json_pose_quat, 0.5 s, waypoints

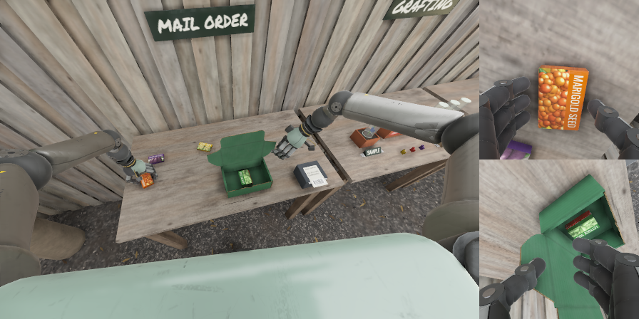R 571 -237 195, 9 51 -86, -91 39 14, 32, tips 0 -25 144, 23 24 146, 0 24 146, -23 24 146. L 583 450 25, 0 0 -100, -47 88 0, 68, tips 0 43 144, 23 -42 147, 0 -43 147, -23 -42 147. Base. Head -6 55. Camera 127 -8 781, 57 -6 -82, -10 -99 0
{"right": {"position": [0.571, -0.237, 0.195], "rotation": [0.179, -0.513, 0.815, 0.201], "gripper": 0.032, "thumb": [0.000, -0.025, 0.144], "index": [0.023, 0.024, 0.146], "middle": [0.000, 0.024, 0.146], "ring": [-0.023, 0.024, 0.146]}, "left": {"position": [0.583, 0.450, 0.025], "rotation": [0.002, -0.240, 0.971, -0.001], "gripper": 0.068, "thumb": [0.000, 0.043, 0.144], "index": [0.023, -0.042, 0.147], "middle": [0.000, -0.043, 0.147], "ring": [-0.023, -0.042, 0.147]}, "base": [0.000, 0.000, 0.000], "head": [-0.104, 0.957]}

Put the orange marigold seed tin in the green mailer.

{"right": {"position": [0.626, -0.270, 0.205], "rotation": [0.251, -0.691, 0.615, 0.285], "gripper": 0.025, "thumb": [0.000, -0.019, 0.144], "index": [0.023, 0.020, 0.146], "middle": [0.000, 0.020, 0.146], "ring": [-0.023, 0.020, 0.146]}, "left": {"position": [0.585, 0.450, 0.019], "rotation": [0.002, -0.241, 0.971, -0.001], "gripper": 0.059, "thumb": [0.000, 0.037, 0.145], "index": [0.023, -0.035, 0.147], "middle": [0.000, -0.037, 0.147], "ring": [-0.023, -0.035, 0.147]}}
